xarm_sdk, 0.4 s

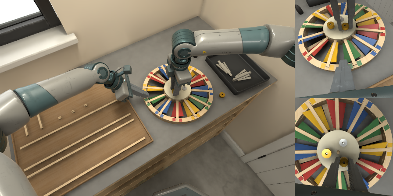R 613 -85 920, 0 0 -100, -100 3 0, 23. L 639 43 904, -3 -62 -79, -100 5 0, 0. Base. Camera 248 128 1549, 50 -12 -86, -28 -96 -3
right.set_servo_cartesian([613.1, -84.7, 919.9, 180.0, -0.1, -91.6])
right.set_gripper_position(154)
left.set_servo_cartesian([639.4, 43.0, 903.8, -179.7, -38.2, -92.9])
left.set_gripper_position(0)
base.move(0.0, 0.0, 0.0)

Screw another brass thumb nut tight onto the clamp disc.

right.set_servo_cartesian([613.5, -85.3, 919.9, 179.9, -0.1, -106.0])
right.set_gripper_position(0)
left.set_servo_cartesian([638.8, 43.3, 900.3, -180.0, -37.9, -92.8])
